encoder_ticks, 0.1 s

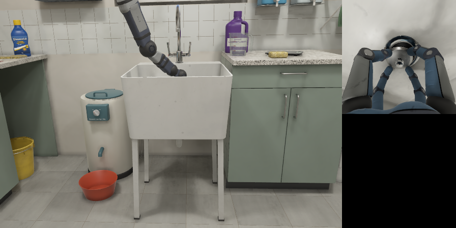R joints -2 15 44 0 -59 -44, 333 13 569, 0 0 -100, 69 73 0, 50, tips 0 -32 146, 36 0 146, 0 35 146, -33 -1 146. Torso joints 537. Base. Camera -567 -1347 1097, 50 81 -30, 85 -53 -2
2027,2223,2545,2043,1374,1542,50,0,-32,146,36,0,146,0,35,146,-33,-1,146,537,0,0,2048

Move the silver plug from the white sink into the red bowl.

2026,2201,2614,2043,1328,1543,35,0,-26,144,22,0,142,0,24,143,-22,0,143,536,0,0,2048
